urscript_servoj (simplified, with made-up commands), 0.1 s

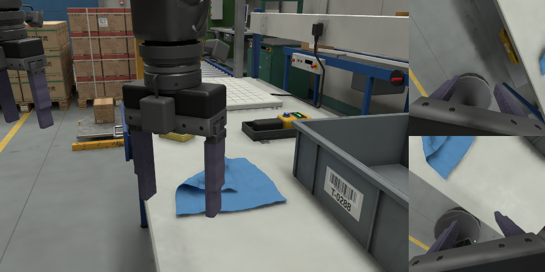R joints 36 -15 12 124 -17 62 -10, 330 -385 136, 2 -1 -100, -15 -99 1, 84. L joints -53 28 -23 93 -7 68 26, 464 -26 166, 5 -3 -100, -14 -99 2, 83. Torso joints 520. Camera -27 -534 359, 89 29 -35, 31 -95 0
right: servoj([0.6362, -0.2612, 0.2082, 2.1579, -0.3034, 1.0836, -0.1658])
right: rq_move(60)
left: servoj([-0.9232, 0.4919, -0.4026, 1.6315, -0.1193, 1.1831, 0.4571])
left: rq_move(62)
set_torso([0.520])

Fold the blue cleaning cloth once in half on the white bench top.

right: servoj([0.6536, -0.1305, 0.2456, 2.0432, -0.3535, 1.0501, 0.0124])
right: rq_move(153)
left: servoj([-0.9433, 0.5564, -0.3427, 1.5915, -0.1170, 1.1105, 0.4103])
left: rq_move(155)
